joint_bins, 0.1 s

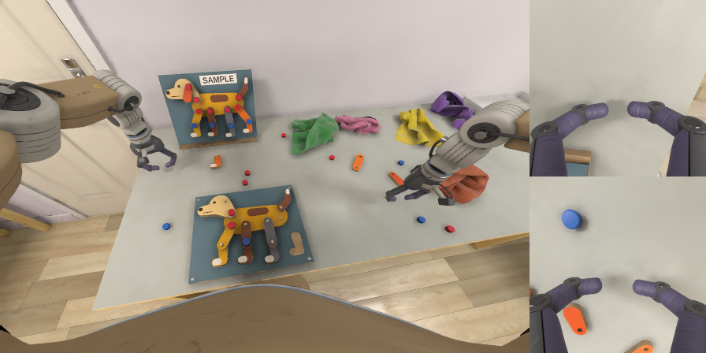R joints 101 56 -124 90 -64 5 26, 387 -443 34, 0 0 -100, -12 99 0, 33, tips 0 -25 130, 0 24 130. L joints 93 21 -128 39 -65 28 45, 516 385 36, 0 0 -100, -35 94 0, 20, tips 0 19 130, 0 -18 130. Torso joints 473. Base. Head 0 53. Camera 98 6 553, 59 0 -80, 0 -100 0

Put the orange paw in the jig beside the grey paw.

128 128 128 128 128 128 128 67 128 128 128 128 128 128 128 128 128 128 128 128 128 41 128 128 128 128 128 128 128 131 117 119 128 128
